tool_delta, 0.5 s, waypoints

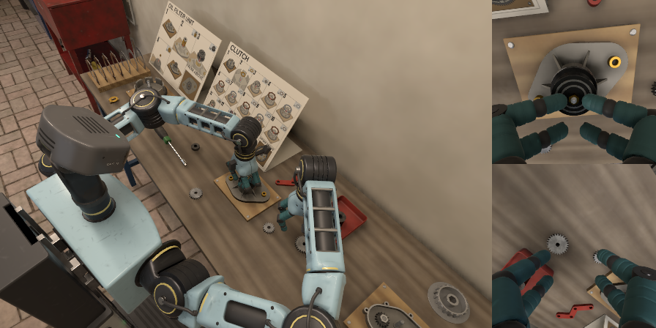R 174 710 401, 0 100 0, -99 0 14, 55, tips 18 -36 131, 19 35 131, -19 35 131, -19 -35 131. L 29 788 590, 0 100 0, 52 0 -85, 14, tips 19 16 109, 19 -15 109, -19 -14 109, -19 14 109. Base. Camera 850, 4 76 65, 100 -5 0

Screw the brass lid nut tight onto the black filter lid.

R500500500t500500500i500500500m500501500r500500500 L513517500499500351499t500499500i500500500m500499500r500500500 B500500500
